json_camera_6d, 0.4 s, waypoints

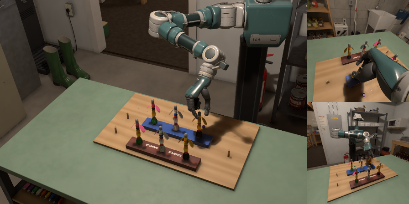R 181 45 1363, 23 95 22, -92 28 -26, 12, tips 15 28 124, 15 66 126, 6 44 78, -10 40 66, -21 39 59. Base. Camera 1054, -6 -78 -62
{"arm": {"position": [0.181, 0.045, 1.363], "rotation": [0.311, 0.139, -0.940, -0.923, 0.281, -0.264], "gripper": 0.012, "thumb": [0.015, 0.028, 0.124], "index": [0.015, 0.066, 0.126], "middle": [0.006, 0.044, 0.078], "ring": [-0.010, 0.040, 0.066], "little": [-0.021, 0.039, 0.059]}, "base": [0.000, 0.000, 0.000]}

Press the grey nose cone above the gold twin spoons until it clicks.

{"arm": {"position": [0.172, 0.037, 1.374], "rotation": [0.311, 0.138, -0.940, -0.922, 0.282, -0.264], "gripper": 0.012, "thumb": [0.015, 0.028, 0.124], "index": [0.015, 0.066, 0.126], "middle": [0.006, 0.044, 0.074], "ring": [-0.010, 0.041, 0.066], "little": [-0.021, 0.039, 0.059]}, "base": [0.000, 0.000, 0.000]}
